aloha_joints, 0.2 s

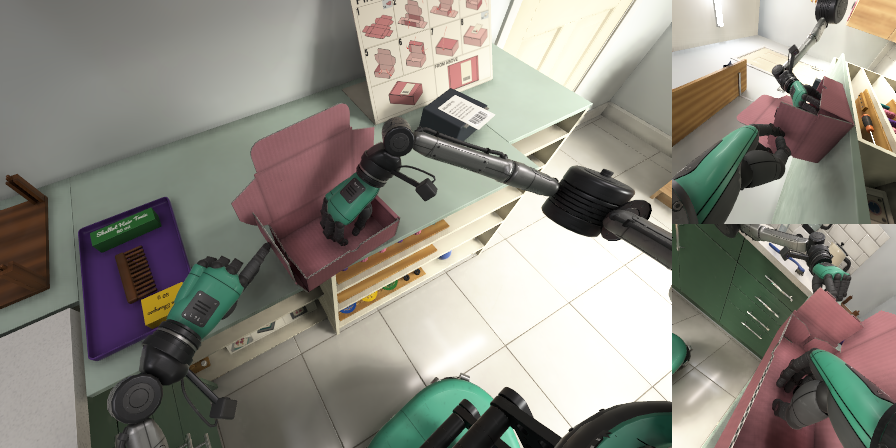R joints 73 26 -57 78 89 -77 -44, 553 -30 917, 0 0 -100, 7 100 0, 16, tips 14 32 124, 21 63 125, 4 63 125, -12 63 122, -27 65 110. L joints 30 41 -8 98 103 -55 -81, 583 188 977, 61 -43 -66, -7 81 -58, 0, tips 33 -78 95, 28 -111 121, 5 -40 64, -10 -37 59, -22 -38 54. Torso joints 226. Base. Camera 291 185 1464, 46 -32 -83, -60 -80 -3
[0.527, 0.714, -0.142, 1.717, 1.803, -0.955, -1.420, 0.00, 0.033, -0.078, 0.095, 0.028, -0.111, 0.121, 0.005, -0.040, 0.064, -0.010, -0.037, 0.059, -0.022, -0.038, 0.054, 1.283, 0.461, -0.998, 1.362, 1.550, -1.353, -0.761, 0.17, 0.014, 0.032, 0.124, 0.021, 0.063, 0.125, 0.004, 0.063, 0.125, -0.012, 0.063, 0.122, -0.027, 0.065, 0.110, 0.226, 0.000, 0.000, 0.000]

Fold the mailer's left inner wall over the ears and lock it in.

[0.783, 0.658, -0.289, 1.473, 1.861, -1.193, -1.381, 0.00, 0.033, -0.078, 0.095, 0.029, -0.112, 0.120, 0.005, -0.040, 0.064, -0.010, -0.037, 0.059, -0.022, -0.038, 0.054, 1.267, 0.461, -1.003, 1.354, 1.551, -1.344, -0.774, 0.17, 0.017, 0.032, 0.125, 0.022, 0.063, 0.126, 0.004, 0.063, 0.125, -0.012, 0.063, 0.121, -0.027, 0.065, 0.109, 0.225, 0.000, 0.000, 0.000]
